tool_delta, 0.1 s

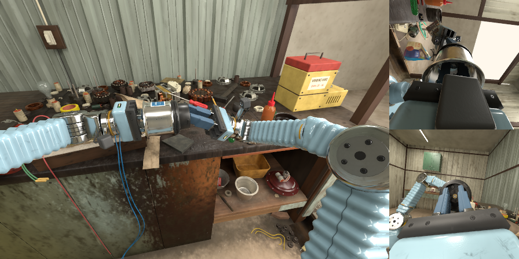R -11 220 389, -83 -47 -29, -17 -29 94, 22. L -71 226 381, 98 0 19, 1 -100 -8, 20. Camera 416, 0 57 82, 100 0 0

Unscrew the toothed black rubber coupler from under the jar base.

R494497516501498500499 L494502519500499481490
